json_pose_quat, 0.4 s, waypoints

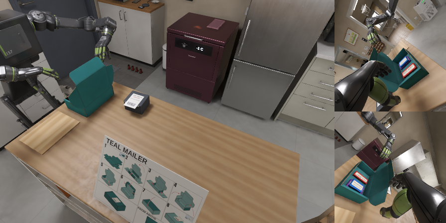R 516 -120 1117, 35 28 -89, 12 93 34, 72, tips 15 3 124, 21 90 125, 4 90 125, -12 90 122, -28 93 108. L 500 270 1057, 29 -22 -93, 1 97 -22, 71, tips 15 -4 125, 21 -90 125, 4 -90 126, -13 -91 122, -28 -93 108. Base. Camera 1353 -508 1702, -32 63 -71, 88 47 3
{"right": {"position": [0.516, -0.120, 1.117], "rotation": [0.168, 0.090, 0.968, 0.162], "gripper": 0.072, "thumb": [0.015, 0.003, 0.124], "index": [0.021, 0.090, 0.125], "middle": [0.004, 0.090, 0.125], "ring": [-0.012, 0.090, 0.122], "little": [-0.028, 0.093, 0.108]}, "left": {"position": [0.500, 0.270, 1.057], "rotation": [0.144, -0.009, 0.983, -0.111], "gripper": 0.071, "thumb": [0.015, -0.004, 0.125], "index": [0.021, -0.090, 0.125], "middle": [0.004, -0.090, 0.126], "ring": [-0.013, -0.091, 0.122], "little": [-0.028, -0.093, 0.108]}, "base": [0.000, 0.000, 0.000]}

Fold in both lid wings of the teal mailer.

{"right": {"position": [0.534, -0.129, 1.107], "rotation": [0.283, -0.096, 0.937, 0.182], "index": [0.020, 0.091, 0.125]}, "left": {"position": [0.522, 0.277, 1.072], "rotation": [0.266, 0.152, 0.940, -0.151], "gripper": 0.072, "thumb": [0.015, -0.003, 0.125], "middle": [0.004, -0.091, 0.126]}}
